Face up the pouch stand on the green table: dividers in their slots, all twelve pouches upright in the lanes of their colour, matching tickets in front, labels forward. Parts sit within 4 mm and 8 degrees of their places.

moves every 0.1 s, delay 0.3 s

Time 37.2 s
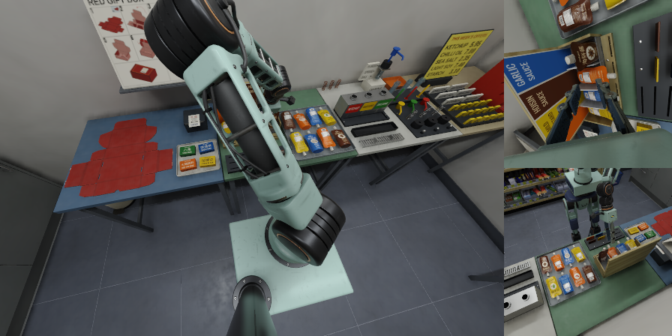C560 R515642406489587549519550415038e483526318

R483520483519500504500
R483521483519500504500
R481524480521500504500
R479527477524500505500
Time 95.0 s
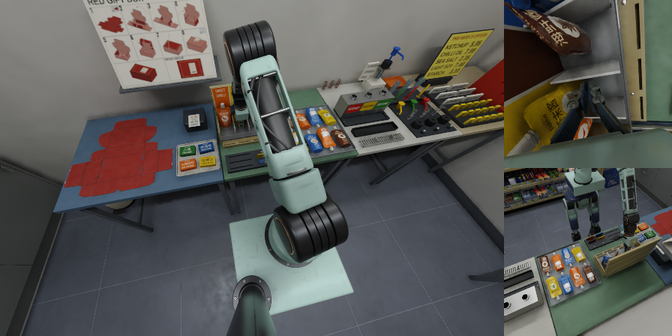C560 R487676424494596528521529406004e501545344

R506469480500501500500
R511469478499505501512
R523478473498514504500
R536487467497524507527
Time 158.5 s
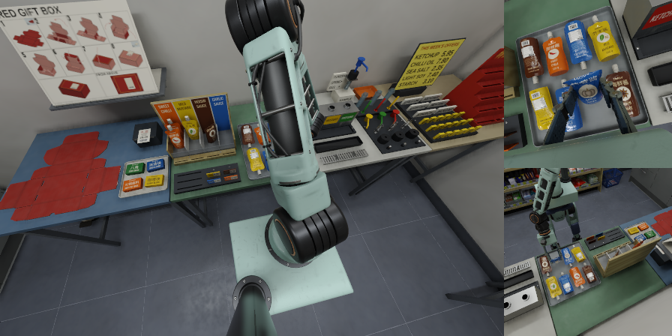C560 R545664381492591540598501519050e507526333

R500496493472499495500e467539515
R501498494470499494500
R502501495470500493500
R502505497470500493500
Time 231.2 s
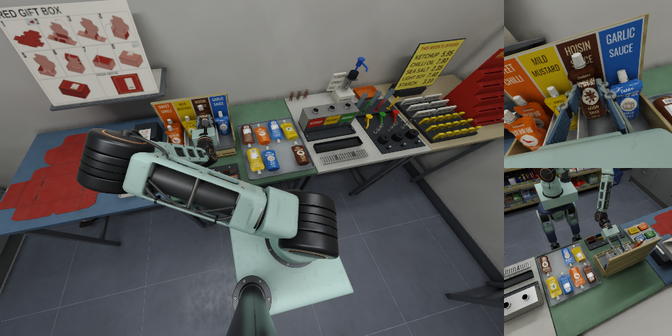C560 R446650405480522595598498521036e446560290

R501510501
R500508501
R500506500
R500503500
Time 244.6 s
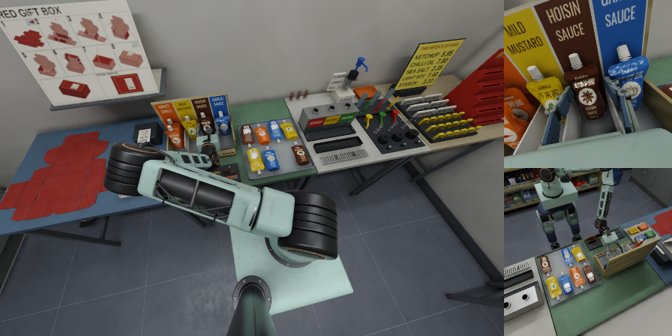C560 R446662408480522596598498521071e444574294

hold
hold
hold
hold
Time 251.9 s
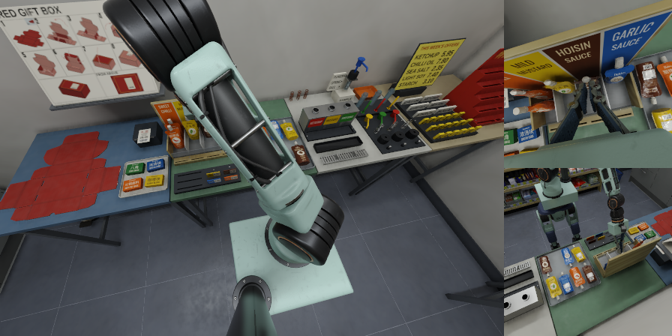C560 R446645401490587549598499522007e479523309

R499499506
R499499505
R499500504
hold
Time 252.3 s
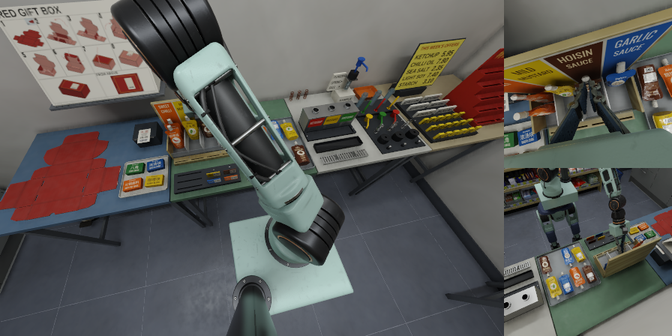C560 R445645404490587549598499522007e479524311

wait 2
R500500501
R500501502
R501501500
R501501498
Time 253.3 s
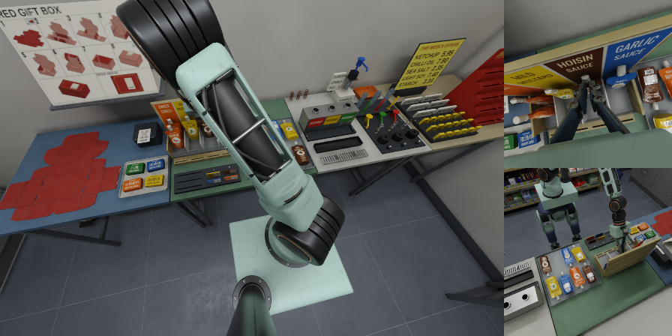C560 R445646405490587549598499522007e479525312

R502499489
R503498486
R503497485
R503496486
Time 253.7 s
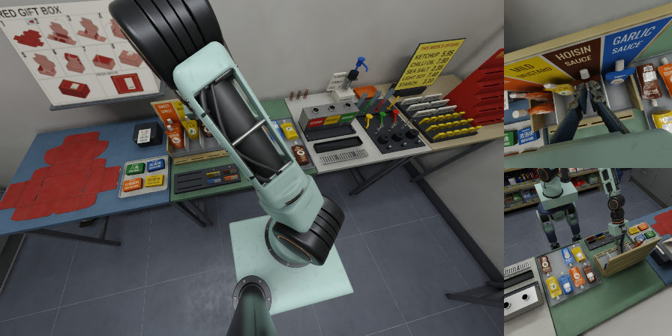C560 R446645402490587549598499522007e479523310

R502498491
R501500496
R500500499
hold
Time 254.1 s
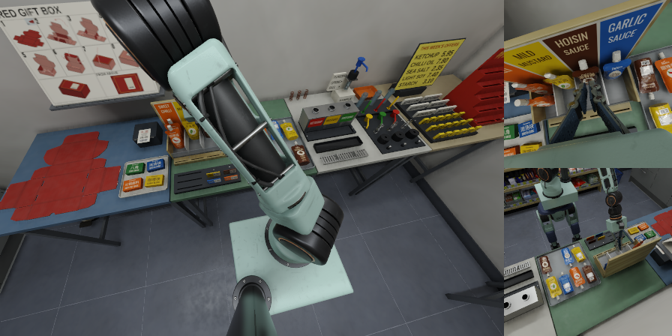C560 R448644396490586549598499522007e480520305

hold
hold
R506499495
R515499489499500500509
R530502486494500499500
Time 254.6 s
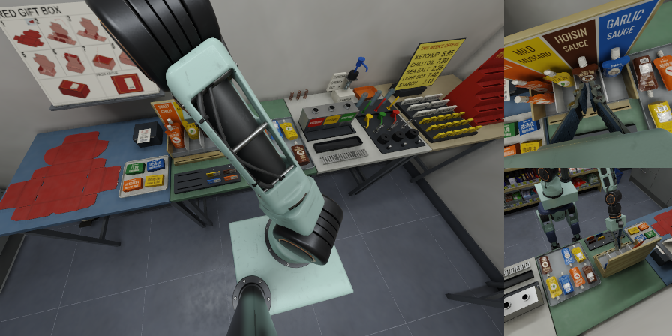C560 R448644394490587549598499522007e479520304

R546508486489500498522
R557514490485501497500
R562517492482501496523e547497534
R563518494481500497500e545503535
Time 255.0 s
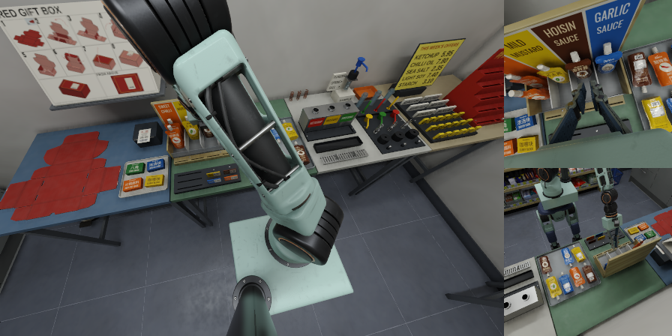C560 R455644390491588546598499522016e485516305

R562519494481501497523e548509536
R565519494480501496500e554515537
R566519494480501496523e556520535
R566519494481501496500e556525533
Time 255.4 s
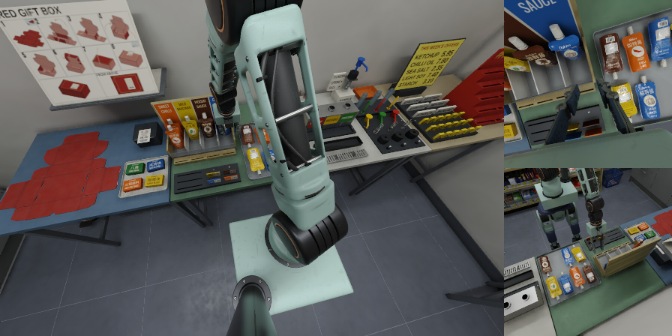C560 R480651386495597523598500521045e504515318

R564518494482501496515e556530529
R552514495485501497500e546528522
R534509497490501498500e530520513
R518505498495501498500e517512507
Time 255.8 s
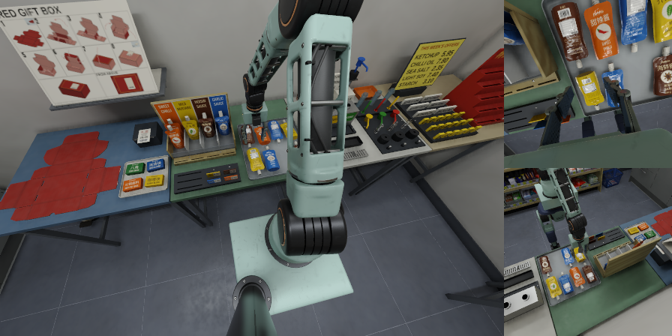C560 R508659383501600493598500520074e528523334

R508503499498501499500e509507503
R503501500e504503501
hold
hold
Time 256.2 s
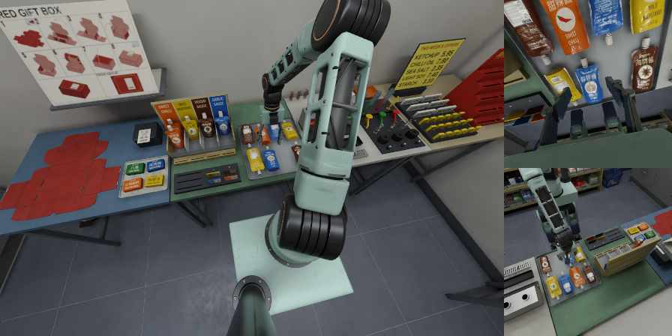C560 R525664382504597477598501519080e543533341

R501506495494500499497e503513509
R502513490487500498500e507528518
R503522487482500497494e508545525
R503527484480500496500e503554527
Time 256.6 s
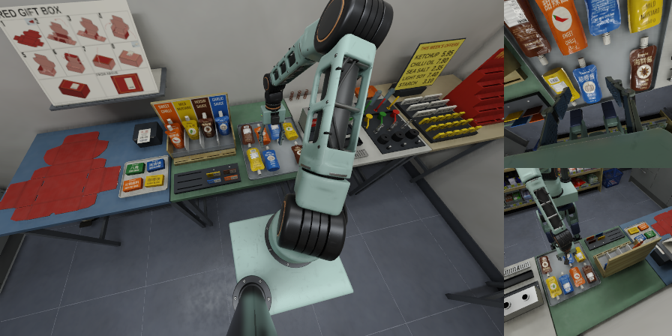C560 R526664382504597476598500518080e545533341

R502528488485500497500
R500525495493500499500
R500519500
R500514503
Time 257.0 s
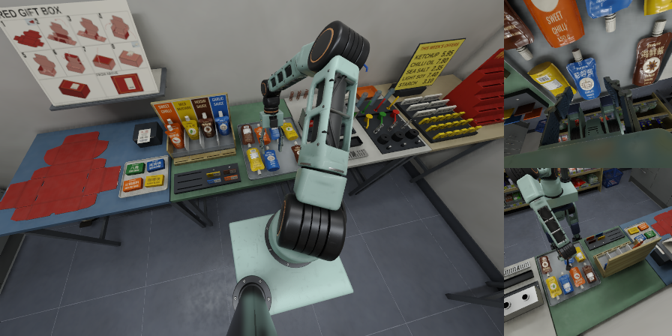C560 R527672376508588453598501518073e547551350

R499509503
R499505502500500500485
R500502501
hold
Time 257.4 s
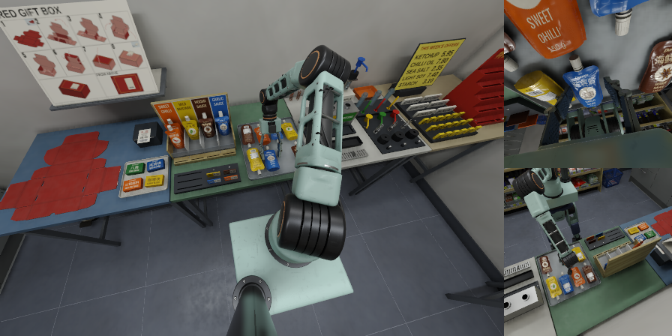C560 R527681375509585447598501518073e546561354

hold
R500500500501500500490
R500499500501500499490
R500498500500500499490
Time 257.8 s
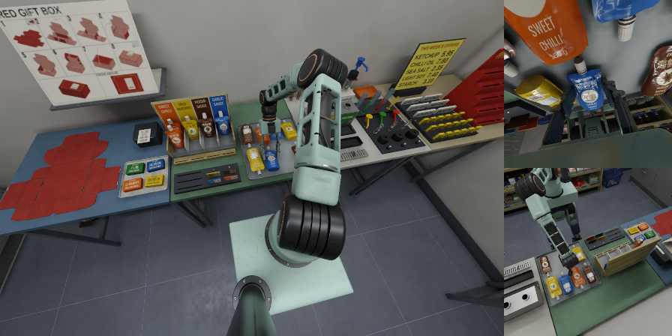C560 R527683376509585447598501518059e545562355

R500499500500500500490
R500499500500500500490
hold
R500499500
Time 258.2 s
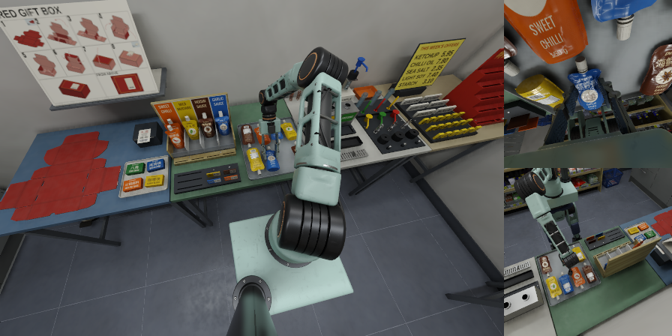C560 R527682376509585448598500518044e545561355

R500498499504500501500
R501495497509500502500
R502489496516500503500e522461480
R501486496522500504500e525452472
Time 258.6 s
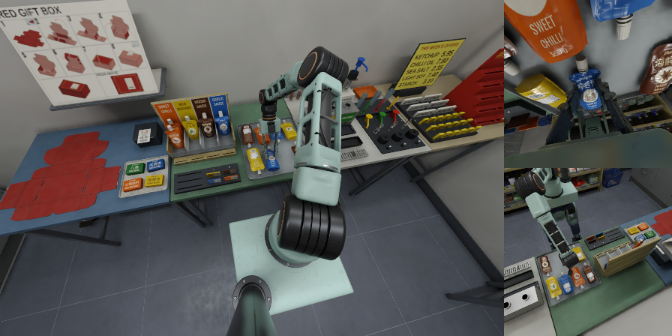C560 R527682376509585448598500518036e545561354

R500484502525500505500
R497483511525500505500
R494484524525500505500
R493485535525500504500
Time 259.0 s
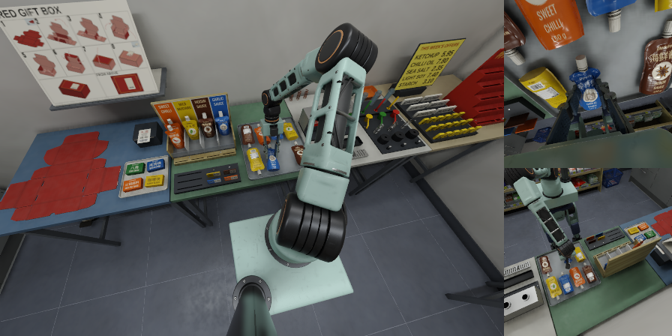C560 R527678375506595469598500518036e552546346

R493486539526500504500
R493489535525500504500
R494493520519500504500
R495495506512499503500
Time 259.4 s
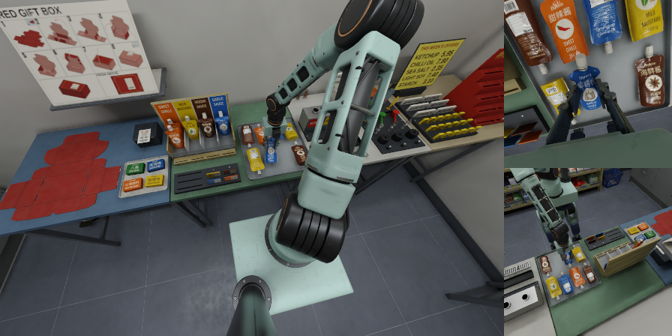C560 R525671384499600507598500518036e551529336

R498496500510500502500e430499495
R499495501510500502500e434505495
R499494502511500501500e453507496
R501497496515500502500e458514501
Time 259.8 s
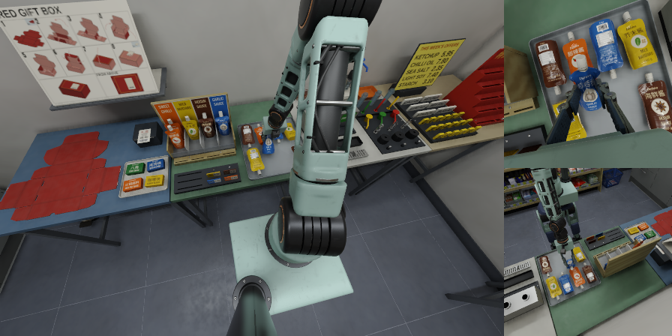C560 R523668393493594534598501519036e529522333

R503498488521500504500e459525508
R504498484525501504500e465538517
R506499482527501504500e478551529
R505502483525501503500e480565532
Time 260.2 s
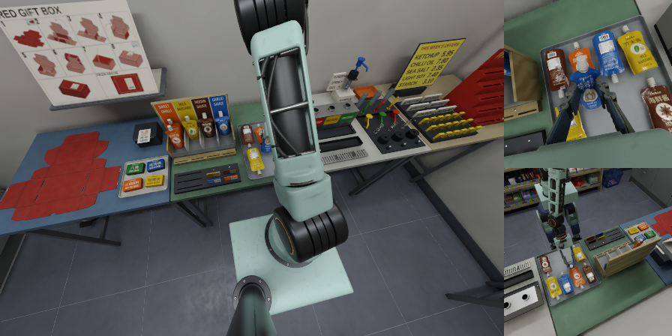C560 R522666392489585551598501519036e506525332

R504505483522500503500e479577529
R501505487516500503500e482567518
R501504492509500503512e488544508
R500503496504500502500
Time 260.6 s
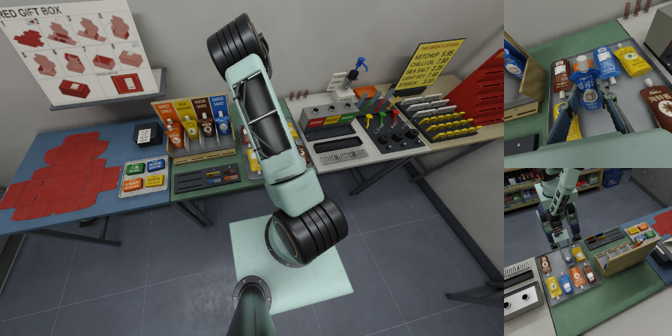C560 R525665385486560579598499517036e494546342

R500503499501500501518
R500504500500500500500
R499506500500500500517
R499506500
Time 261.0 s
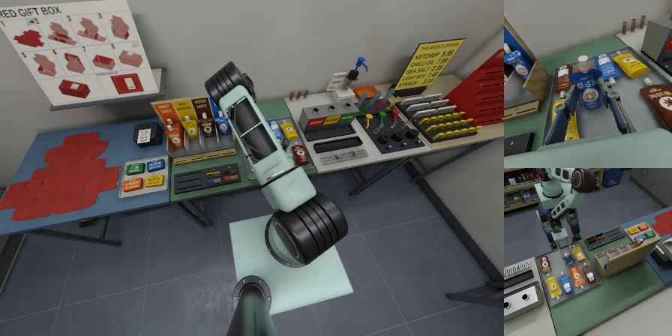C560 R526666381485546588598499518048e488566347

R500505500500500500521
hold
R500502500
R500501500
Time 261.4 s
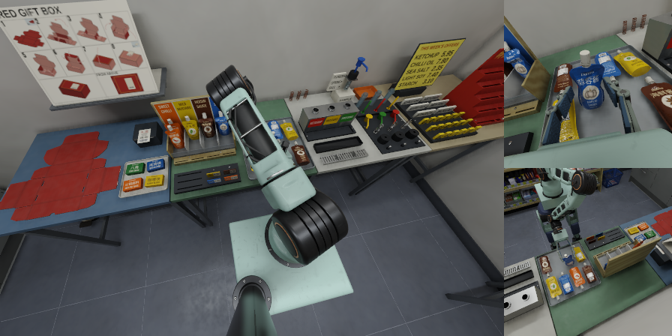C560 R526668381484545588598499518071e488568347

hold
R500494501495500499500
R500486502487500498500
R498478501480499497500e486427463
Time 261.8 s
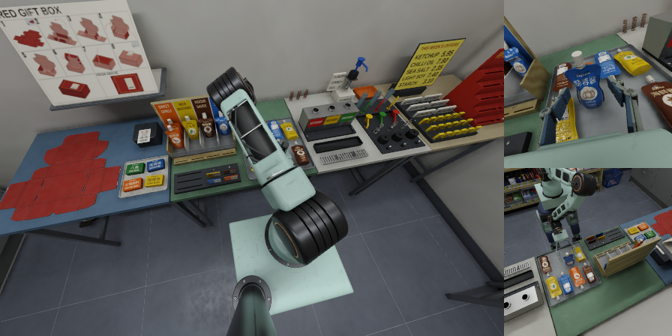C560 R526669381484545588598499518085e488569347

R498472500475500496500e481421445
R498470500474501496500e488427440
R500474500477504497500e503442450
R502481501482507499500e519453465
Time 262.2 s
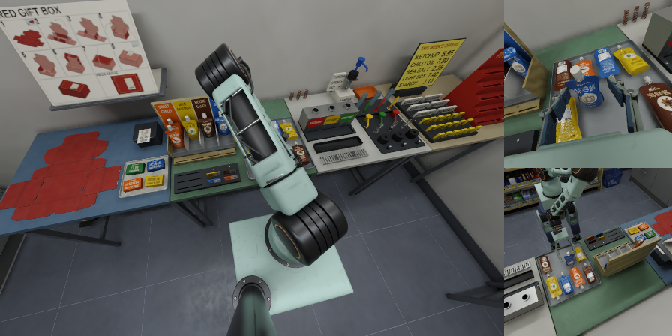C560 R525664382485560578598500519085e485551339

R501484502484508500500e533459475
R501483502484508501500e540463480
R502484503487510502500
R501487504489513503500
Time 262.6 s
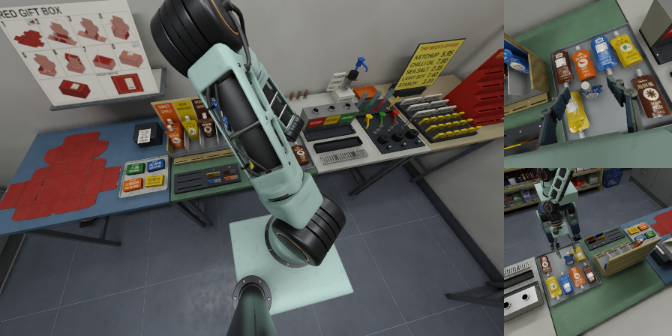C560 R525654382490584554599503513085e486524318

R499490503489515503500e489503496
R499492501489515503500e469515500
R499493500488521504487e464521502
R500493500488531505500e465525505
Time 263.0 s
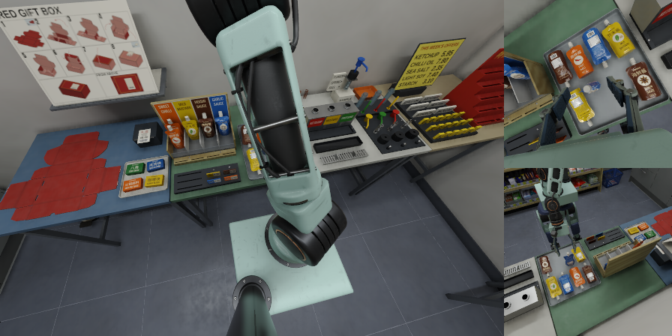C560 R525647383494593537600508496085e499513312

R500494501488540505473
R499496501490544505500
R500497501491545504481
R500497502491545504500
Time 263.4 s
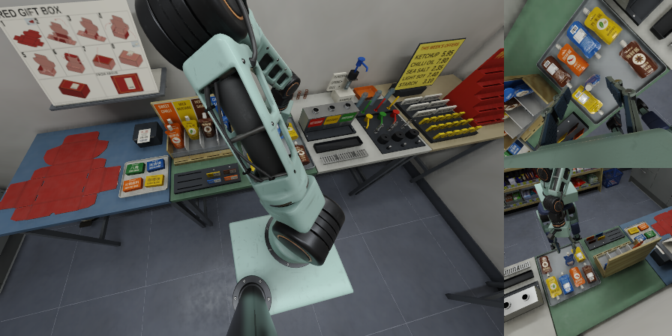C560 R525643383498598521592510462076e485521312

R500497502492539504488
R500498501495527503500
R500499500497516502500
R500500500499508501500
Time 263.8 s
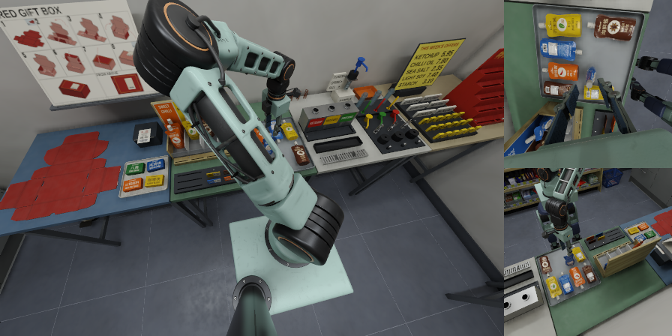C560 R525641384502600506547504412045e475533317

R500500500500503500500
hold
hold
hold
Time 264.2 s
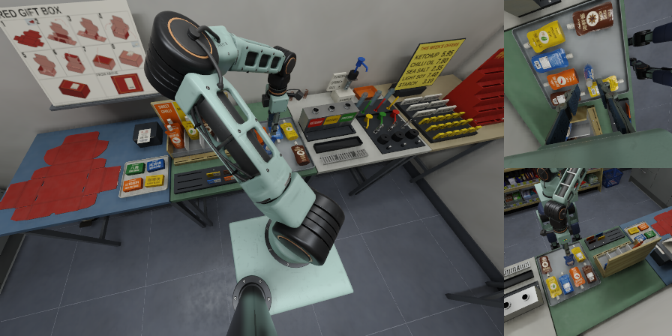C560 R525640384500600500519500402040e475536321

R499505500
R498511499500501500500
R497519499
R497527500
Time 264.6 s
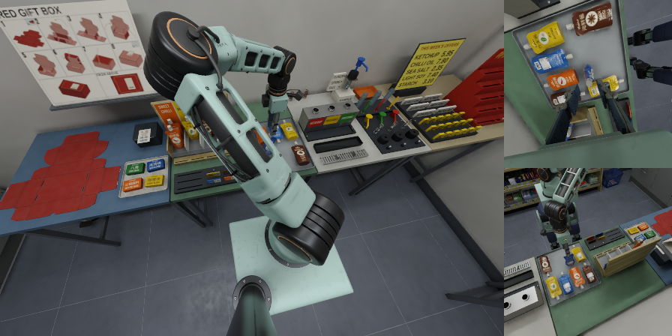C560 R525640384500600500519500402040e474536320

R499532500
R500533500e498519512
R500529499
R500524500500500500500
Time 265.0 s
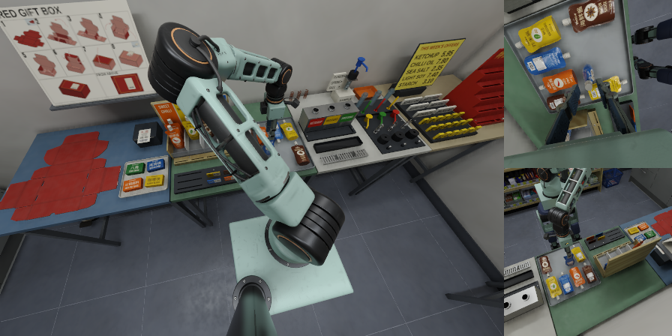C560 R524650384500600500518500402040e473540323

R501515500
R500507500500500500470
hold
hold
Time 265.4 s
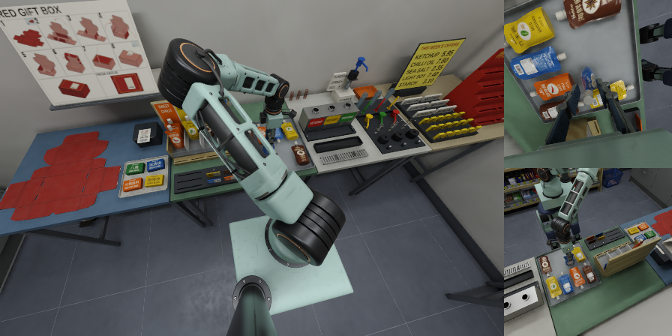C560 R524662384500600499518499402040e473547327

R500500500
hold
R500500500
R500499500
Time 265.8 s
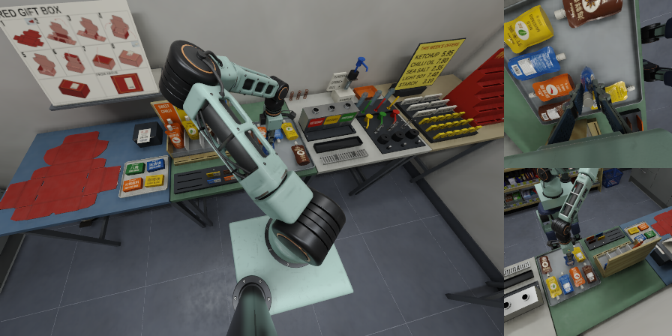C560 R524663384500600499518499402015e473548328

R500496500
R500491500
R500482500
R498473501
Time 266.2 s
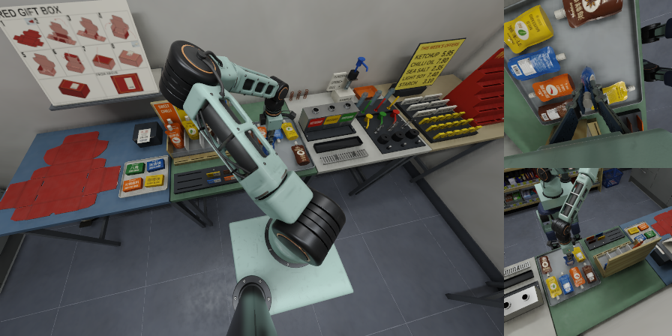C560 R524663384500600499518499402011e473548328

R489466503
R477463507
R463465512500499500500
R453470515e486498482
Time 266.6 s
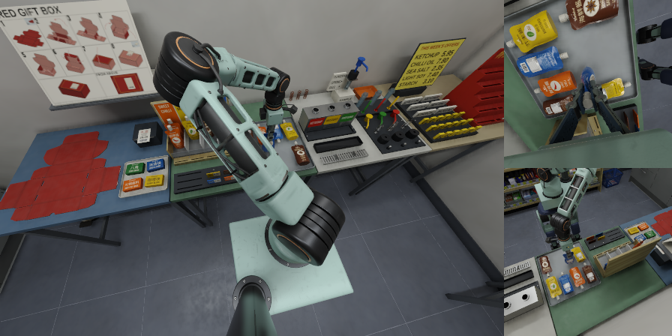C560 R523654384500600500518500402011e473544325

R447478517500499501500e485504486
R446487517
R446495517501499501500
R448499516
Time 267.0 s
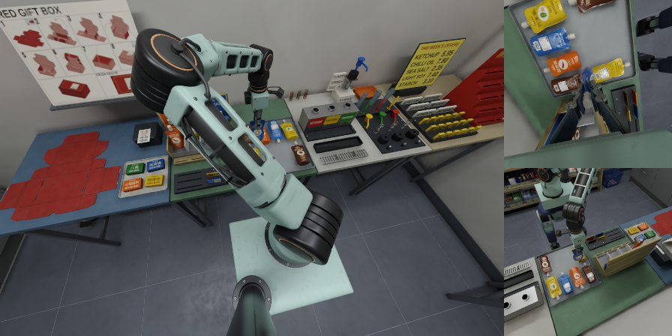C560 R505639390500600500519500402011e469540317

R450499516501499500500
R455500515
R464500511501499501500
R475500508
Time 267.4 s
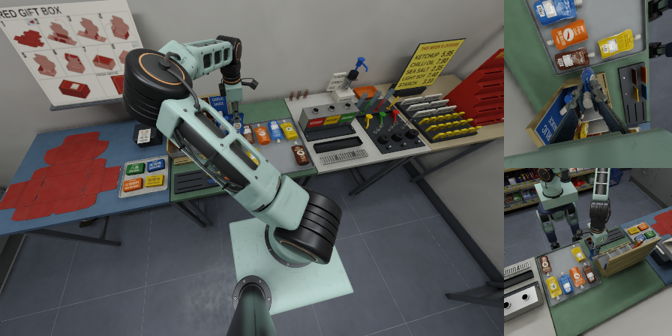C560 R482637397500600500520500402011e463544314

R485499505
R493500503500500501500
R497499501
hold
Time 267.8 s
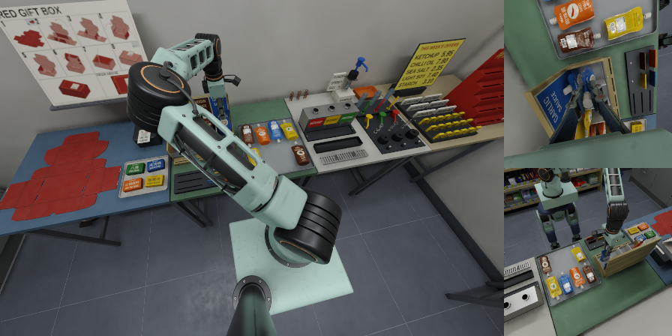C560 R468638402500600501521501402011e461550315

hold
R501500500
hold
hold
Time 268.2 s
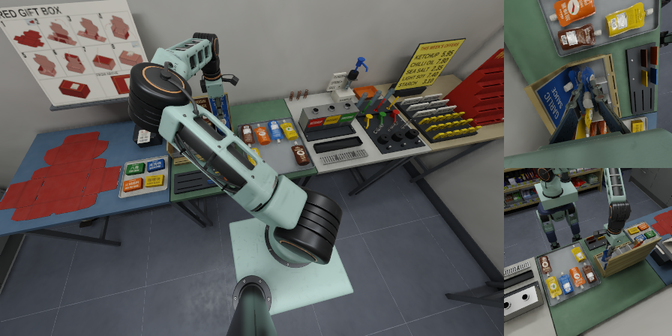C560 R467637402500600501521501402011e461550315

hold
hold
hold
hold
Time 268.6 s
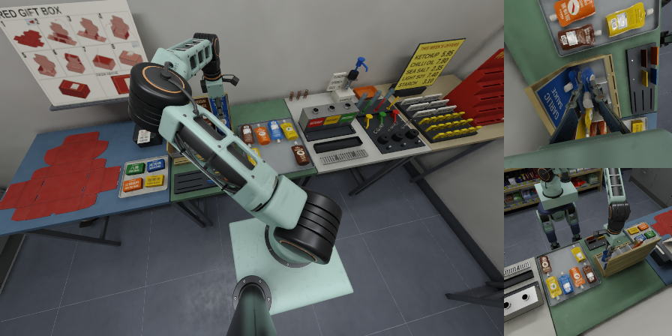C560 R467638402500600501521501402011e461550315

hold
hold
hold
hold
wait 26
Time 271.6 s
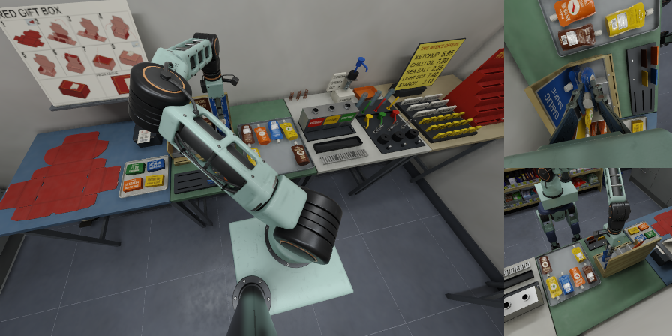C560 R467638402500600501521501402011e461550315

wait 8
R500507501
R499517501
R499527501
R500533501
R501530500
R501524500
